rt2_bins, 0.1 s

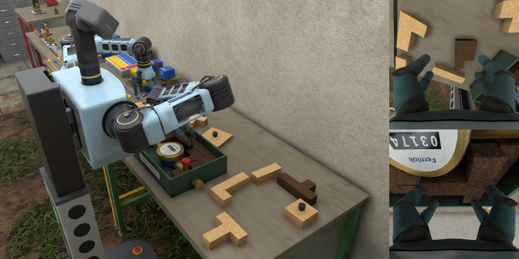R 384 25 887, 46 0 -89, 0 100 0, 108, tips 19 -61 131, 19 64 130, -19 43 135, -19 -40 134. L 368 308 960, 0 0 -100, 41 -91 0, 84, tips 19 50 131, 19 -50 131, -19 -50 131, -19 50 131. Base. Camera -221 -1021 1660, 45 72 -53, 84 -55 -3

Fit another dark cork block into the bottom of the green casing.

0 129 128 123 128 126 128 41 128 127 127 128 129 127 128 129 128 128 128 128 128 128 128 128 128 128 63 128 128 128 128 128 128 128 128 128 128 128 128 128 128 128
